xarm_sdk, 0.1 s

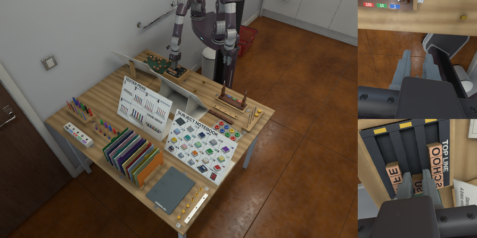R 413 111 93, 12 7 -99, 88 46 14, 19. L 138 431 269, -1 0 -100, 35 -94 -1, 23. Base. Camera 1013 1646 1420, -24 -59 -77, -91 41 -3
right.set_servo_cartesian([413.3, 111.2, 93.2, 171.8, -0.3, 117.5])
right.set_gripper_position(173)
left.set_servo_cartesian([137.8, 431.1, 269.0, -179.7, 0.6, 20.2])
left.set_gripper_position(209)
base.move(0.0, 0.0, 0.0)

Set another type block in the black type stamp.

right.set_servo_cartesian([411.2, 110.1, 91.4, 172.3, -0.5, 117.5])
right.set_gripper_position(119)
left.set_servo_cartesian([137.9, 430.9, 269.0, -179.7, 0.6, 20.2])
